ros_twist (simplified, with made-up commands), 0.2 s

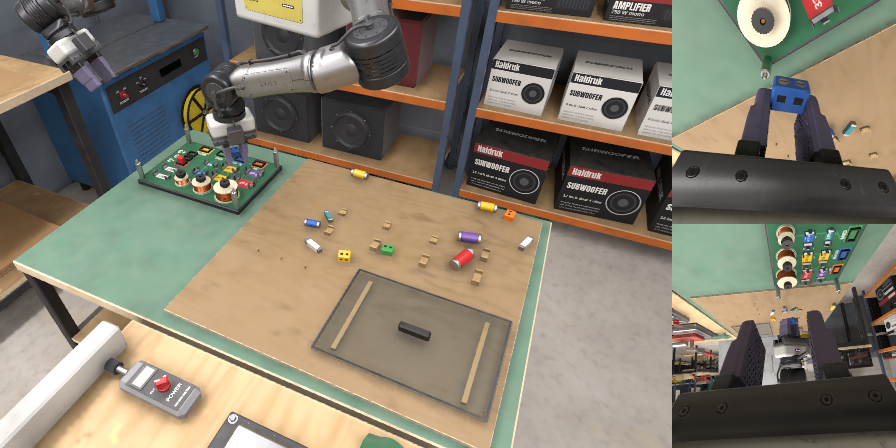R 528 -147 285, -18 51 -84, -94 -33 0, 41. L 437 181 157, -2 -4 -100, -87 49 0, 25. Base. Camera 1029 918 744, -60 -46 -66, -60 80 0

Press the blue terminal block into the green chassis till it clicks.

right_twist: {linear: {x: 0.112, y: 0.222, z: -0.018}, angular: {x: 0.57, y: 0.25, z: 0.35}}
right_gripper: {position: 0.041}
left_twist: {linear: {x: 0.118, y: -0.179, z: 0.058}, angular: {x: -0.59, y: 0.21, z: 1.12}}
left_gripper: {position: 0.000}
cmd_vel: {linear: {x: 0.000, y: 0.000}, angular: {z: 0.00}}
